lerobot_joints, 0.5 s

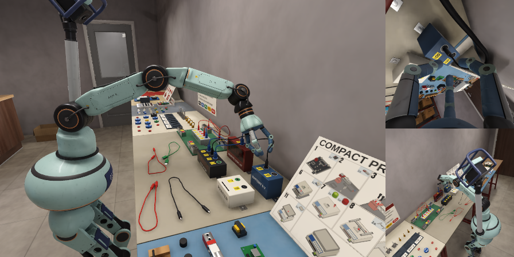R joints 13 54 48 -37 58 74, 685 -300 152, 15 -58 -80, 28 -75 60, 35, tips 0 -24 147, 25 13 148, -21 12 147. Torso joints 287. Base. Camera 236 -915 499, 25 91 -33, 96 -27 -1
{"j1.pos": 13.2, "j2.pos": 54.4, "j3.pos": 47.6, "j4.pos": -36.9, "j5.pos": 58.1, "j6.pos": 74.1, "grip.pos": 25, "thumb_x.pos": 0.0, "thumb_y.pos": -24.1, "thumb_z.pos": 146.9, "index_x.pos": 25.3, "index_y.pos": 13.5, "index_z.pos": 147.5, "middle_x.pos": -21.3, "middle_y.pos": 12.1, "middle_z.pos": 146.9, "t1.pos": 287.2, "forward.pos": 0.0, "left.pos": 0.0, "turn_left.pos": 0.0}

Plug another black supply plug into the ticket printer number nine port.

{"j1.pos": 11.7, "j2.pos": 44.9, "j3.pos": 66.9, "j4.pos": -48.5, "j5.pos": 54.3, "j6.pos": 59.4, "grip.pos": 23, "thumb_x.pos": 0.0, "thumb_y.pos": -23.9, "thumb_z.pos": 146.9, "index_x.pos": 21.5, "index_y.pos": 13.2, "index_z.pos": 146.8, "middle_x.pos": -21.3, "middle_y.pos": 11.9, "middle_z.pos": 147.0, "t1.pos": 287.2, "forward.pos": 0.0, "left.pos": 0.2, "turn_left.pos": 0.0}
